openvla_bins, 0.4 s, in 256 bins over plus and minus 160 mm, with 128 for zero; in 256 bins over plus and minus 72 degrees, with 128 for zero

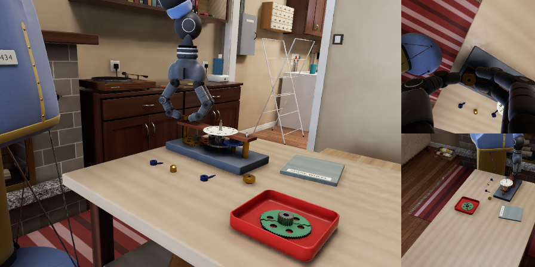R -45 -43 906, -4 96 26, 96 11 -27, 27, tips 0 -26 158, 15 24 160, -15 24 160. Camera 278, 4 -97 -26

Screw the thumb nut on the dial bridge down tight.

128 129 127 128 128 128 32 128 127 128 128 123 128 128 127 128
